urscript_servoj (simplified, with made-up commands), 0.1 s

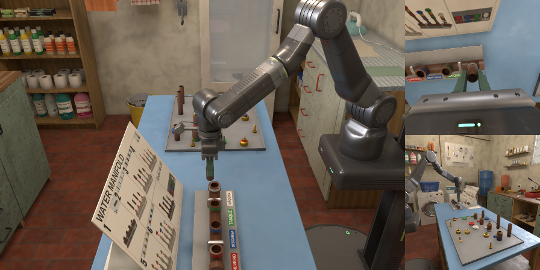R joints -27 47 71 0 62 27, 606 201 129, 0 0 -100, -1 -100 0, 24. Torso joints 496. Base. Camera 602 1077 791, 2 -85 -52, -100 -1 -3
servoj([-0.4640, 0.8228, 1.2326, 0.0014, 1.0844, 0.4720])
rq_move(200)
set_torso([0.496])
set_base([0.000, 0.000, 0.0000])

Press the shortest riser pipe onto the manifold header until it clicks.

servoj([-0.4766, 0.8191, 1.2813, 0.0023, 1.0400, 0.4832])
rq_move(253)
set_base([0.000, 0.000, -0.0005])
